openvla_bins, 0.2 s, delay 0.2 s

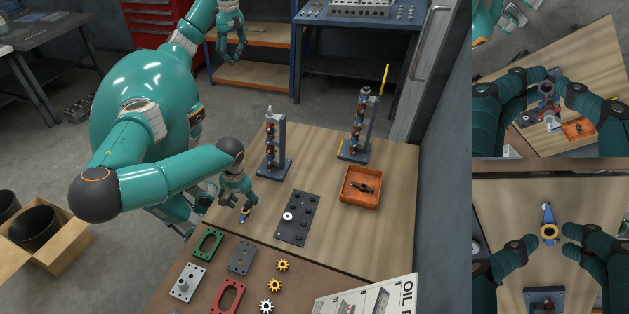R 12 136 875, 12 64 76, -92 -23 33, 22, tips 0 -20 146, 12 19 146, -12 19 147. L -8 -315 948, 8 73 68, 82 -44 37, 7, tips 0 12 145, 12 -12 146, -12 -13 147. Base. Camera 780, -10 -73 -68

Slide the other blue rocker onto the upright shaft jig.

129 131 131 128 127 128 47 128 128 128 128 128 128 128 128 128 128 128 128 128 128 128 0 128 128 128 128 128 128 128 128 128 128 128 128
